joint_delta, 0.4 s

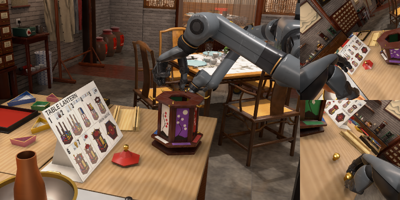R joints 47 71 -95 96 8 -15 81, 542 -267 33, 0 1 -100, 93 37 0, 16, tips 16 31 123, 25 66 124, 6 63 123, -13 41 60. L joints -12 78 32 119 90 -77 0, 480 432 403, 0 0 -100, -94 35 1, 61, tips 17 -8 124, 27 -85 125, 6 -86 125, -13 -40 66. Torso joints 785. Base. Camera 287 1460 712, 23 -91 -33, -97 -26 3

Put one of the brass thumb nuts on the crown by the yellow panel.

R809523216570618668338485t505530487i499482493m500487493r500501497 L501500499499500500500499t500500500i500500500m500500500r500500500 B500500500
